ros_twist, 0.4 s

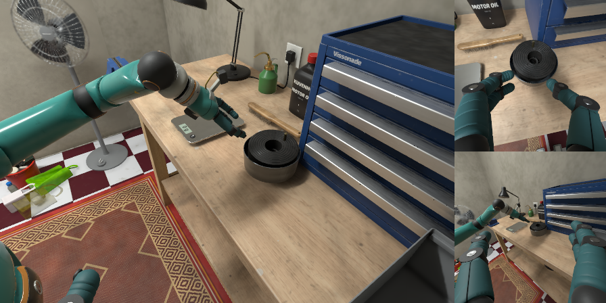R 351 -249 329, 71 70 -7, 69 -71 -11, 126, tips 0 -75 146, 12 74 147, -12 74 147. L 650 129 162, 69 -13 -72, -22 -98 -3, 52, tips 0 35 145, 12 -34 147, -12 -34 146. Camera 348 -318 530, 40 65 -64, 84 -54 -1

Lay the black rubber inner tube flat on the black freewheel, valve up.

right_twist: {linear: {x: 0.000, y: 0.000, z: 0.000}, angular: {x: 0.00, y: 0.00, z: 0.00}}
right_gripper: {position: 0.126}
right_thumb: {thumb_x: 0.000, thumb_y: 0.000, thumb_z: 0.000}
right_index: {index_x: 0.000, index_y: 0.000, index_z: 0.000}
right_middle: {middle_x: 0.000, middle_y: 0.000, middle_z: 0.000}
left_twist: {linear: {x: -0.032, y: -0.001, z: 0.007}, angular: {x: -0.06, y: -0.02, z: 0.08}}
left_gripper: {position: 0.053}
left_thumb: {thumb_x: 0.000, thumb_y: 0.000, thumb_z: 0.000}
left_index: {index_x: 0.000, index_y: 0.000, index_z: 0.000}
left_middle: {middle_x: 0.000, middle_y: 0.000, middle_z: 0.000}
